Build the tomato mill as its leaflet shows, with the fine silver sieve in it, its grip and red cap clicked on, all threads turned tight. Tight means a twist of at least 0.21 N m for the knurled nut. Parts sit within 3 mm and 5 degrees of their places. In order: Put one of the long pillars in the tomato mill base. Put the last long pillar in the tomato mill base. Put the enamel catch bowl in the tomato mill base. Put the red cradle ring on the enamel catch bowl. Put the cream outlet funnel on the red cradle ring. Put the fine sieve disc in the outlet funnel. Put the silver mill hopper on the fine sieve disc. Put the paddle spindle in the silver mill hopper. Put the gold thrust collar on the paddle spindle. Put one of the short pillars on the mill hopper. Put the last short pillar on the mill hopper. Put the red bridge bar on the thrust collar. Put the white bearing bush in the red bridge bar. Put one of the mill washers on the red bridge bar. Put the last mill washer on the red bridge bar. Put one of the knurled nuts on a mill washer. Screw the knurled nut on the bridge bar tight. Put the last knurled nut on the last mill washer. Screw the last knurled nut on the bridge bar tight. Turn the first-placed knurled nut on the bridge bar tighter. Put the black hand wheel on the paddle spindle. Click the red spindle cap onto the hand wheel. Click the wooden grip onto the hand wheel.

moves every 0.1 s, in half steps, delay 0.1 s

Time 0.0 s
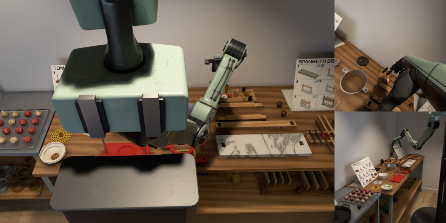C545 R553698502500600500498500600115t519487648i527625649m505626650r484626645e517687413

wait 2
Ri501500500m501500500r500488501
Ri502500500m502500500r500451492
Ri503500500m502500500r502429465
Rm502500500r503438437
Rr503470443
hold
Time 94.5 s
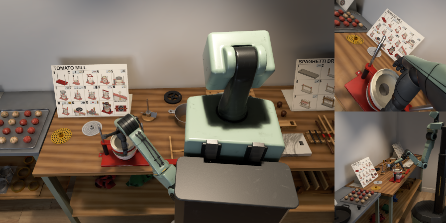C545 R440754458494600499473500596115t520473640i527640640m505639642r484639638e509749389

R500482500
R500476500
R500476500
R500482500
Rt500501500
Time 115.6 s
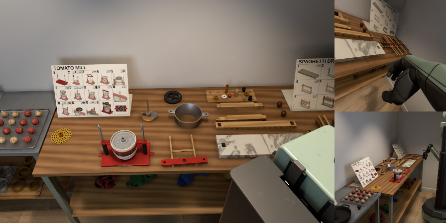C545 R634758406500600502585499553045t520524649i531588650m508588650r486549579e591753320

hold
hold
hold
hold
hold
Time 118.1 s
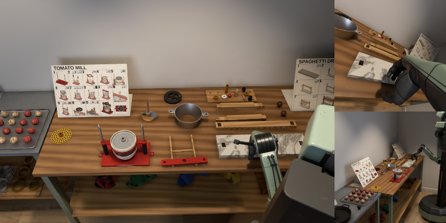C545 R587757442499600501534499594045t520524649i531588650m508588650r486549579e607753348

B517501562
B516501559
B515501556
B514501552
B513501547
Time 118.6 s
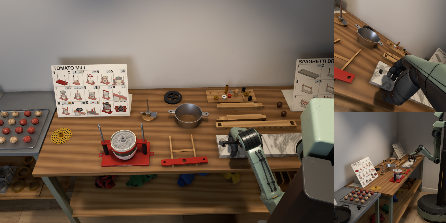C545 R567757445499600501512499599045t520524649i531588650m508588650r486549579e608753359

R502500501 B511501542
B510501537
B508501531
B507501525
B505501519
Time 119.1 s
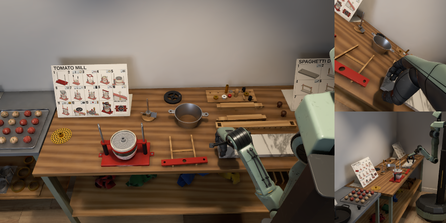C545 R555758446499600501498499600045t520524649i531588650m508588650r486549579e607753365

B503501513
hold
hold
R489498521t500499500i500501500m500501500 B500500500
R479496547500502500500t500496500i500504500m500504500
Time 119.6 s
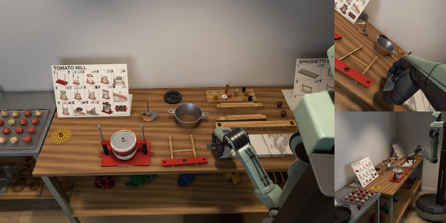C545 R552757447498600501496499600045t520524649i531588650m508589650r486549579e605753368

R470494570t500492500i500508500m500508500
R463496582500504500500t500490500i500510500m500510500
R460496587t500488500i500511500m500511500
R460498587503504499500t500488500i500511500m500511500
R460504587503504499500t500488500i500511500m500511500
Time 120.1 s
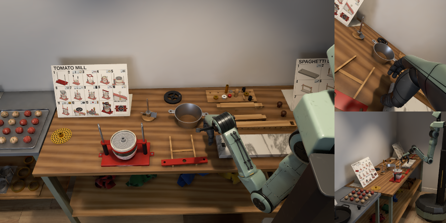C545 R542757470499600500499500600073t519510649i531602650m508602650r486549579e590752386

R458506587t500489500i500511500m500511500
R460508589502504501500t500489500i500511500m500511500
R460508589t500489500i499511500m500511500
R460508587504504500500t500489499i499511499m500511500
R460510587t500491499i500508499m500509500
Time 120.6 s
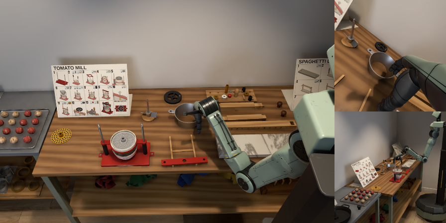C545 R531759494500600501503499600109t519492649i531621650m509620650r486549579e578746404

R459510585502504501500i500504500
R463508582502504501500i500502500
R470506563
R479506541
R489502521
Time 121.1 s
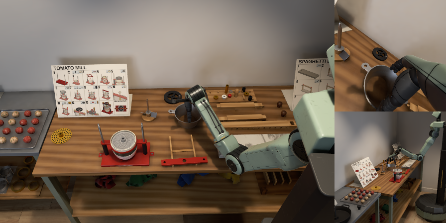C545 R523761514501600501505499600115t519487647i531625649m509625650r486549579e570738418

hold
R500500500
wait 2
Rt500499500i500502499m500501500
Rt500492497i499511495m499506497r500500507
R500500500t498482491i498519489m498512492r498511533
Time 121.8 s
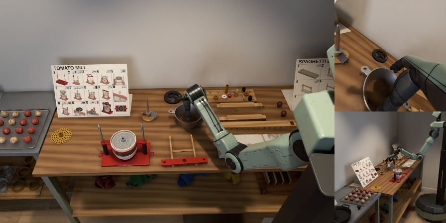C545 R522761515500600502505498600115t519486647i530625649m509626650r486549580e570738418

Rt500475484i497528479m497522484r497555554
Rt500477483i498521482m498522483r493597538
R500500500t499486487m498515488r497591512
Rt500494492i500506493m499510491r502552492
Rr504518492
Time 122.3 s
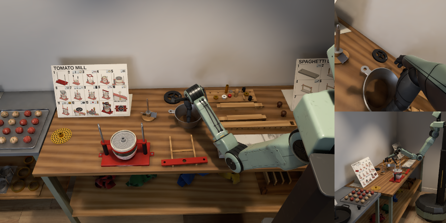C545 R522761515500600502505498600115t518457628i528653629m505651631r481642630e570738418

Ri500502498r502510494
R500508500500502500500t501504502i500496504m500496504r501503501
R499524502t500501501i500499501m500499500
R497532501t500504503i500497502m500499501
R499532502i500498502m500499502
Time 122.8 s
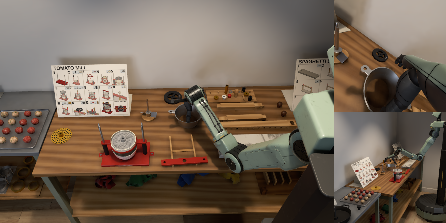C545 R522765515500600501506499600115t519459627i528653628m505653629r484652627e570738417

R500528500i500499501m500499501
R500520500502500501500t500504503i500497502m500498501
R500512500t500501501i500499502m500498502
Rt500502501i500499501m500499501
Rt500499499i500501500m500500501
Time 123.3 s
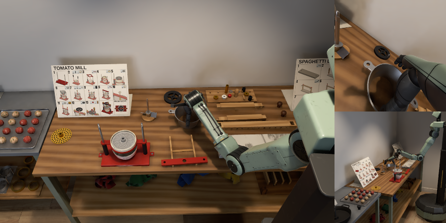C545 R522770515500600502506498600115t519463631i528651631m505651631r484652628e571739416

Ri500499500m500500501
hold
Rt500501504i500497503m500496503r500495504
Rt500506507i500494506m500493506r500492507
Rt500510508i500491509m500490508r500489509
Rt500512507i500489509m500489508r500489508
Rt501502502i500488508m500489508r500488508
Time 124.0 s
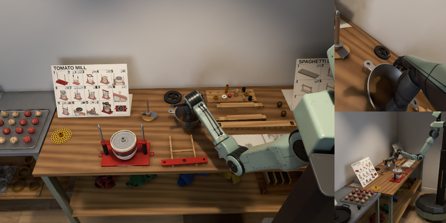C545 R522770515500600502506498600115t519468637i527642639m505642640r484641637e571739416

Rt500495496i500495503m500499500r500495503
Rt500501500i500495502m500499499
Rt500512505i499494501m500500497
Rt500517508i499489503m500495500
Rt500513506i499488504
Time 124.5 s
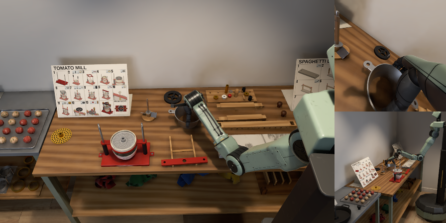C545 R522770515500600502506498600115t520472639i527639640m505640640r484636640e571739416

R498488499t500514506i500481508m500490505r500497502
R491470496r500495503
R470452488t499514505
R443442477500498500500t498514505
R424440469500496500500
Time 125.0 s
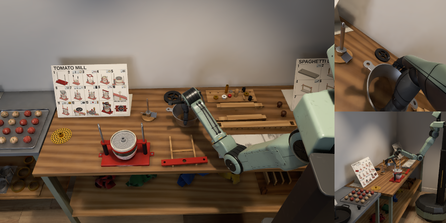C545 R515762512500600502505498600115t521472639i528638642m505638643r484633642e567737417

R418442467500496500500t497514505i499481506r500496501
R420444468500496500500
R420442468500496500500
R421442466500496500500t497513504m501492502r500497501
R419442465498496499500
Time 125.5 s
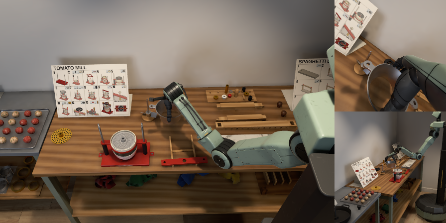C545 R492746503500600503502497600115t521472640i528638642m505638643r484633642e552729419

R418442467498494499500
R420442468t496512504
R420442468500496500500
R420442468501496503500
R424444465499496502500t496511504i500479507r500496501
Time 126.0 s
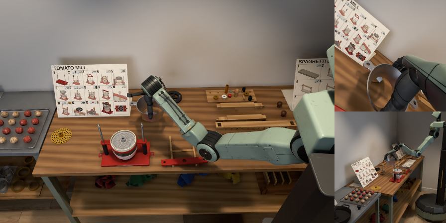C545 R469731494500600502498498600115t520472640i528638642m505638643r484633642e536715419

R424448463500496500500
R427452457500496500500
R435464448499496502500
R444476436501496503500
R450488426502496501500t497511503i499479506
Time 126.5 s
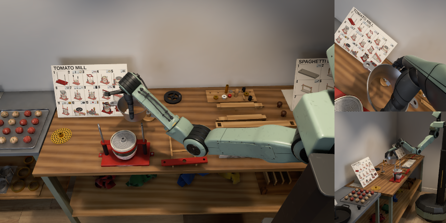C545 R450720481500600502494498600115t519472640i528637642m505638643r484633642e523704414

R456498417500496500500
R462508411500496500500
R471512422500496500500t496509503i499481506r501496501
R480508442
R488502465
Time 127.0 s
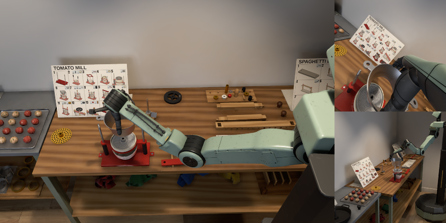C545 R440722460500600503491497600115t520472640i528638642m505638643r484633642e519705402

R495500485i499478507
hold
R501498498
hold
hold
hold
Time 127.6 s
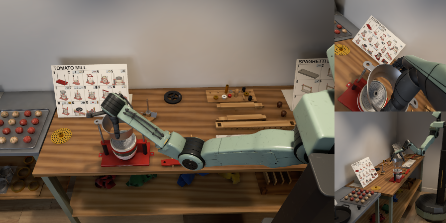C545 R439722458500600502491498600115t519472640i528638642m505638643r485633642e519706401

hold
Rt498510503i498478507
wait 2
R502506501502500501500
R504514501503500503500
R502516501
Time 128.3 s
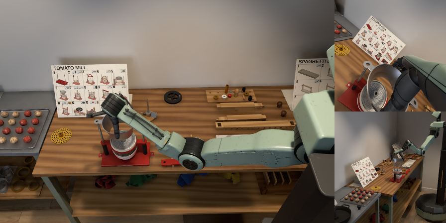C545 R440724458499600503491497600115t520472640i528638642m505638643r484633642e520707401

R502512501
R503510499
R503510499
R500506500
Ri499477507r500495502
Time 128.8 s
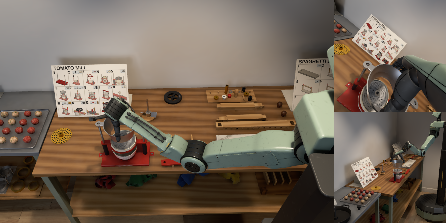C545 R440727458498600503491496600115t520472640i528638642m505638643r484633642e521709400

hold
hold
hold
R501508498r501494502
R501516498
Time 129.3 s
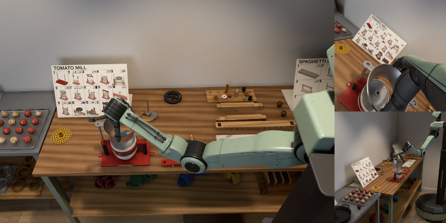C545 R440728458498600504491496600115t520472640i528638642m505638643r484632642e521709400

R500512500
R499502502
R500502500
R501502498
R501502498
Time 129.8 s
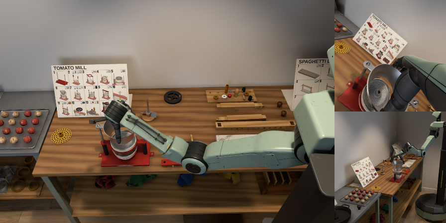C545 R440730458498600504491496599115t520472640i528638642m505638643r484632642e522710400

R503502499
R504500501
R503500503499500502500
R500500500
hold
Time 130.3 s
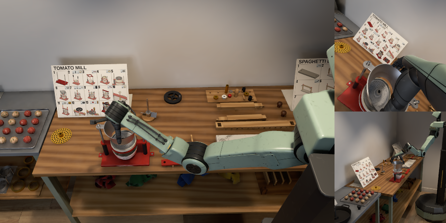C545 R440731458498600503490497599115t520472640i528638642m505638643r484632642e522711400

R500500500i498477507r501493502
R500502500
R500502500
hold
hold
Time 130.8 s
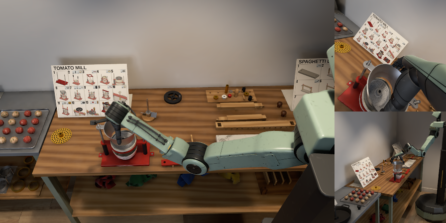C545 R440732458498600503490497599115t520472640i528638642m505638643r484632642e522711400

R500512500
R500528500501502498500
R500532500
R499528502
R499520502
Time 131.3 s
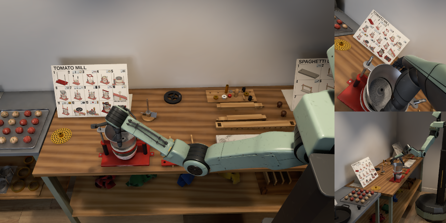C545 R440739458499600503491497600115t520472640i528638642m505638643r484632642e524713400

R500514500
hold
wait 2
R500502500500500500500t497505502i499489504m501496501r500496501
Rt501500500i500500501m500500501r500500501
Rt500499500i500501500m500501500r500501500
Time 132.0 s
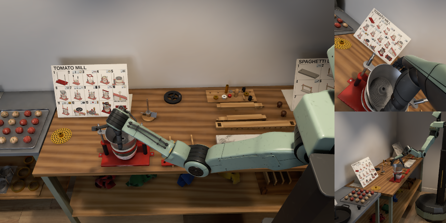C545 R440740458498600503490497599115t520472640i528638642m505638643r484632642e524714399

Rt500499499i500500499m500501499r500501499
R499502502t498499499i500499499
Rt500499498i500500499m500501498r500501499
Rt500495496i500504496m500505495r501505496
Rt498492493i499509491m500508492r500512491
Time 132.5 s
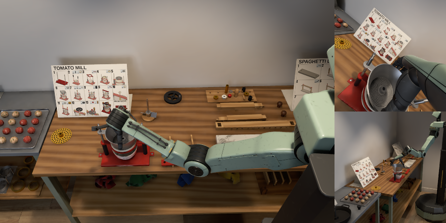C545 R440741458498600503491497600115t520468637i528641640m505641640r484635640e524714399

Rt499492489i499511490m500510491r500512490
Rt500496494i499508493
Ri500503498r500507494
Rt502500500
R500494500
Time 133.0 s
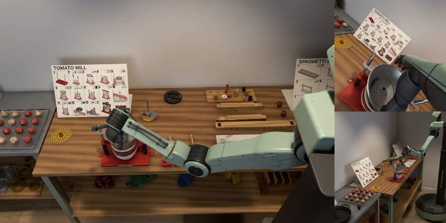C545 R440741458498600503491497600115t519461629i527651631m505651631r484650628e524714399

R500482500
R501474498
R501474498
R501482498
R500492500
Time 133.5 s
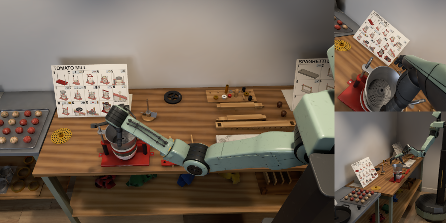C545 R440735458498600503491496600115t519462629i527651631m505651631r484651628e523712400

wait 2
Rt500501501i499499501m500498501
Rt501505506i497493507m500482506r499490505
Rt503512511i494485512m500434499r499448508
Rt500521516i494478515m502415478r501409483
Rt499520512i495481510m503425453r502414457
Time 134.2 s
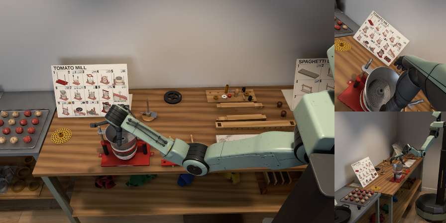C545 R440735458498600503491497600115t521469637i523641640m504608637r483619636e523712400

Rt502514507i498487506r501449450
Rt501506502m502489478r501483466
R502500501t500504502m500498493r502497489
Rr501500493
Rt499503501
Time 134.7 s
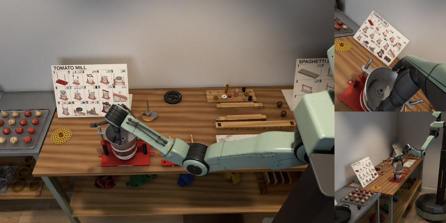C545 R440735458498600503491497600084t521486647i520625648m508553591r486548584e523712400

Rt499503501
hold
Rt499500500
hold
Rt499499499
Rt499498499
hold
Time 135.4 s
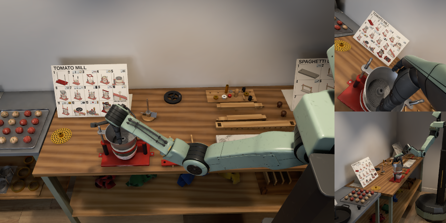C545 R440735458498600503491497600081t519489648i520625648m508553589r487549580e523712400

hold
Rt500498499
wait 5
Rt501501500
R501498503t500509503i499493502
R507488516t500512503i500489502
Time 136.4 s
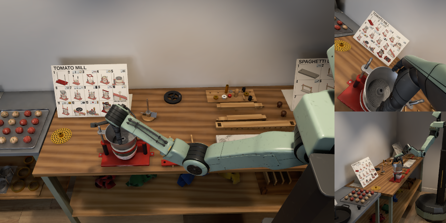C545 R440735458498600503491497600082t520487647i520625648m508553589r487549580e523712400

R514480534t500507502i500487502
R524478559498502499500t500500499i500488500
R532480582t500496499i500490499
R536482592498502499500i500491500
R537486590i500491500
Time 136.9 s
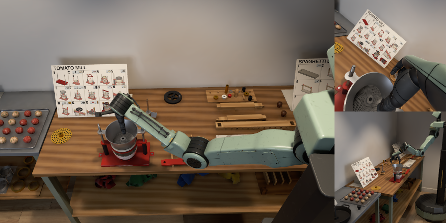C545 R446730473499600502492498600067t520493648i520605650m508553589r487549580e525709410

R536492588500502500500i500490500
R536500588i500489500
R536512588500502500500i500489500
R536522586i500489500
R535530585500502500500i501489500
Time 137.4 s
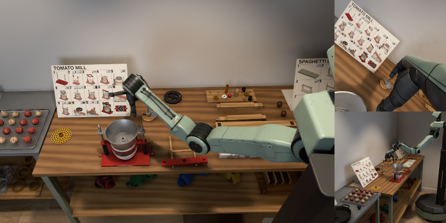C545 R456731498500600501493499600060t520492648i520590650m508553589r487549580e529705423

R533536583500502500500t500508501i500496499r500500499
R532538582500502500500t500503500i500499500r500499500
R531538577t500505500i500498500
R525528562501502503500t500505500
R516520541t500508500
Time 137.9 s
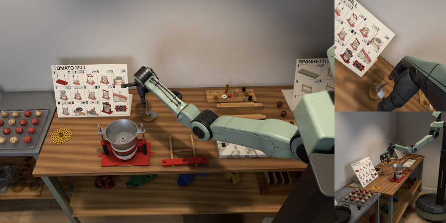C545 R465741520501600499495501600051t520498649i520583650m508553589r487548580e534699434

R507508520t500510500
R504504506t500511500
Rt500512500
Rt500512500
Rt500512500
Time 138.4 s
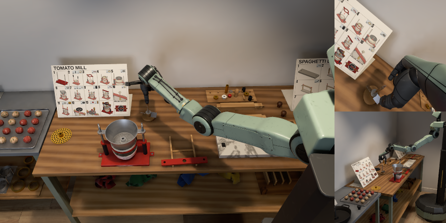C545 R467743524500600500495500600036t519511649i520581650m508553589r487548580e535698435

Rt500511500
Rt500511500
Rt500504499i500495499
Rt501511498i502487497m500500497r500501497
Rt500501500i499500500m500500501r500501500
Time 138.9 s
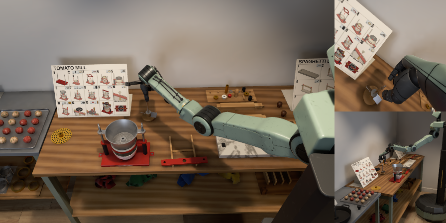C545 R467743524500600500495500600020t520528649i520581650m508553589r487548580e535698435

Rt499503501i499504501m500500501
Rt500503500i500501501m500500501r500500501
R500504500t500501500i500503500m500500501r500500501
R500520500501504498500i500502500
R500536500501508498500
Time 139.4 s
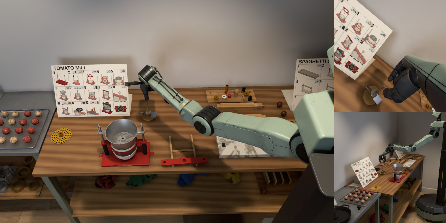C545 R467743524500600500495500600012t520533648i521577650m508553589r487549579e535698435

R500544500500508500500
R499544502
R500542500
R502538501
R502530501
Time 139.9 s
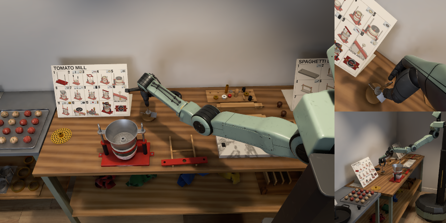C545 R467756524500600500500500600016t520532648i521580650m508553590r487549580e534697435

R500518500
R500508500
hold
R500500500
hold
Rt500501500i500499500
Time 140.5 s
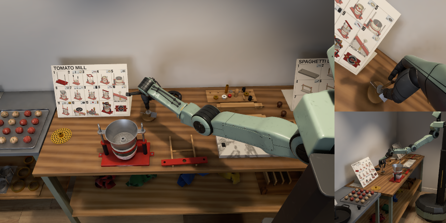C545 R467759525500600500500500600016t520532648i521580650m508553590r487549580e534697435

Rt500505500i500496500
hold
Ri500496500
Rt500504500i500496500
Ri500496500
Rt500503500i501496500
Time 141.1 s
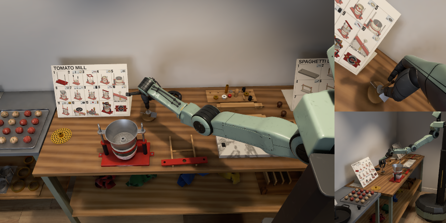C545 R467759525500600500500500600007t520537648i521575650m508553590r487549580e534697435

Rt500504500i501496500
Ri500496500
Rt499504500i500496500
Rt499504500i500496500
Rt500502500i501495500
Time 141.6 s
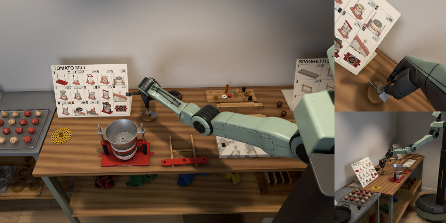C545 R467759525500600500500500600000t520542649i521569650m508553590r487549580e534697435

Rt501502499i501497499m500500499r500500499
Rt501506498i501494498m500500496r500500497
R500498500t501510496i501492496r500500496
R500480500t501510497m500500496
R500460496t501510497i502491497m500500496r500500497
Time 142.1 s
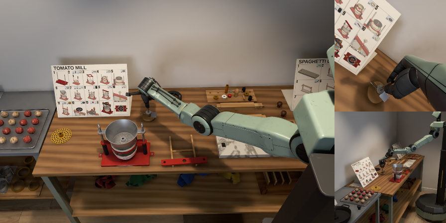C545 R467759525500600500500500600000t520543648i522568650m508553587r487549577e534697435

R493444480500498500500m500500496r500500497
R486434460500496500500m500500496r500500497
R481424447498494499500i501490497m500500496r500500497
R476418441498492499500m500500496r500501497
R477414439498492499500
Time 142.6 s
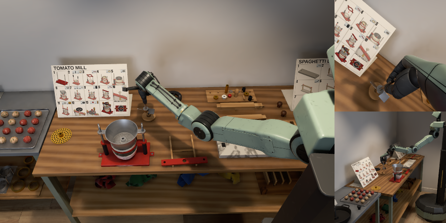C545 R463741516500600500497500600000t520544648i522568650m508553581r487549572e533702429

R477414439498492499500m500500497r500501497
R477414439499492497500
R475418438499494497500m500501497r500501497
R472426435498492499500
R474440431498492499500
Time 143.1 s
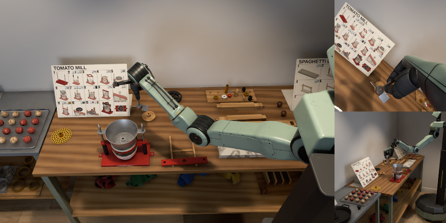C545 R457719499500600501490499599000t520544648i522568650m508554576r487551568e526700423

R472458424498492499500
R468472418498490499500
R466490413500490500500
R464504408500488500500
R465514406499488497500
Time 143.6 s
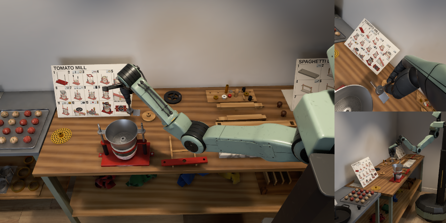C545 R448711476499600501481499598000t520544648i522568650m508554576r487551568e521703412

R467516411498490499500
R477520435498492499500
R487520462
R493512484
hold
